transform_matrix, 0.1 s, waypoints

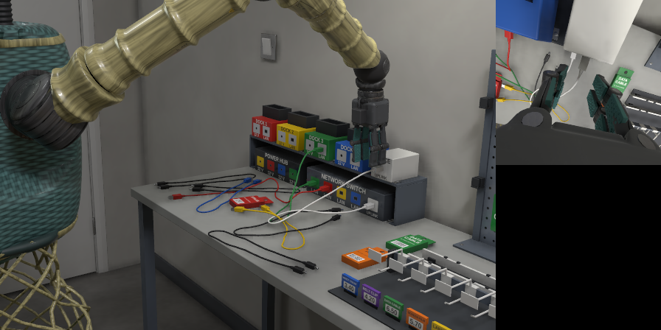R 812 -411 982, 4 0 -100, -1 -100 0, 46. Base. Camera -366 -1544 1413, 56 79 -27, 82 -58 0
matrix: 0.999 -0.007 0.040 0.812 -0.007 -1.000 -0.002 -0.411 0.040 0.002 -0.999 0.982; gripper: 0.046
base: 0.000 0.000 0.000

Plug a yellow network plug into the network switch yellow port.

matrix: 0.939 0.340 0.056 0.735 0.339 -0.940 0.022 -0.381 0.060 -0.002 -0.998 0.982; gripper: 0.050
base: 0.000 0.000 0.001
